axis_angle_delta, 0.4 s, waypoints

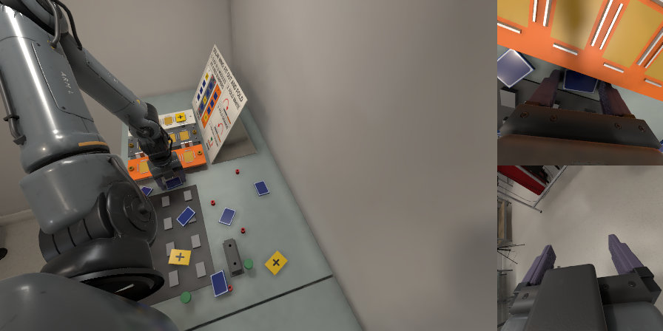R -416 -257 949, -78 -20 -59, 15 86 -49, 94. L 67 589 795, 0 0 -100, 99 17 0, 67. Base. Head 72 52. Camera 184 72 1463, 20 59 -78, 95 -32 0

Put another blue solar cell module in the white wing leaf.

left position: 0.0 0.0 0.0; rotation: 0.56 -0.18 0.81 0.1; gripper: 5.2
base: 0.0 0.0 0.0
